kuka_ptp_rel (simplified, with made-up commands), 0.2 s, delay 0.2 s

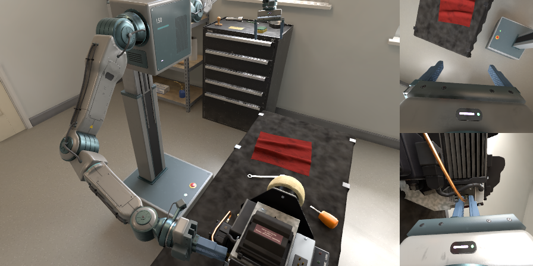R joints 6 45 74 140 -22 -8, 671 -578 187, 98 18 -6, 6 3 100, 11. L joints 6 104 125 -70 71 -41, 429 404 423, 19 -23 -96, -95 -29 -12, 110. Torso joints 778. Camera 775 -855 776, -41 69 -60, 86 51 0

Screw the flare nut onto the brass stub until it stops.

R: PTP_REL {A1 0.06, A2 -0.04, A3 -0.11, A4 -0.05, A5 -0.07, A6 0.01}
R: GRIP(22.3)
L: PTP_REL {A1 -0.25, A2 0.39, A3 -0.01, A4 0.20, A5 -0.40, A6 -0.10}
